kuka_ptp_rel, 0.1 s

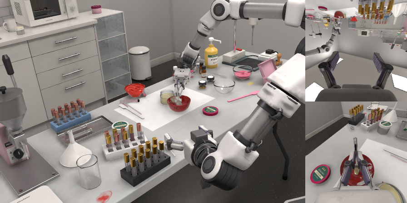R joints 99 52 65 55 -74 32, 548 -499 101, 46 79 -41, 87 -50 0, 6. L joints 103 2 64 87 -82 -141, 687 52 238, 8 -99 -14, 100 8 1, 91. Torso joints 665. Camera 894 770 717, -16 -88 -45, -97 21 -8

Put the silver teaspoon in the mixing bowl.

R: PTP_REL {A1 1.73, A2 0.11, A3 1.45, A4 -2.09, A5 3.07, A6 0.94}
R: GRIP(0.0)
